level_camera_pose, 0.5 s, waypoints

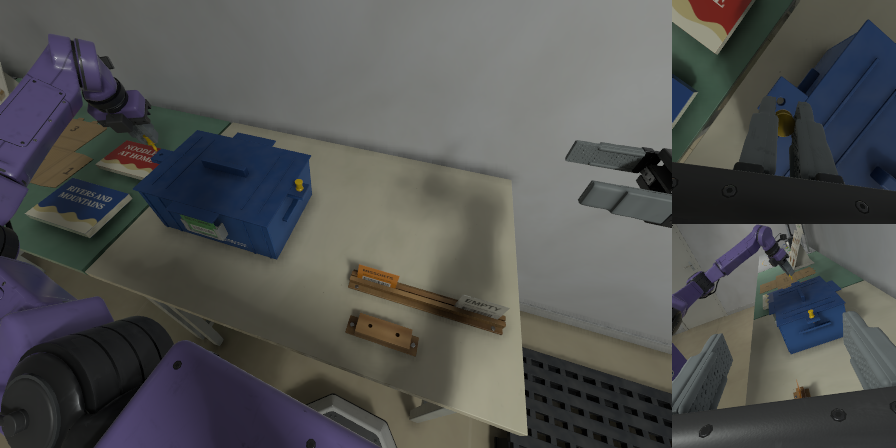R 313 237 268, -92 7 39, 40 14 91, 94. L -453 407 586, -6 93 36, 99 0 15, 16. Base. Head 25 52. Camera 615, 0 79 62, 100 0 0
R578559317408507539540514591094 L387602397494593536599500515016 B500500500 E500500

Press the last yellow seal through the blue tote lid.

L386604397494593536599500516000
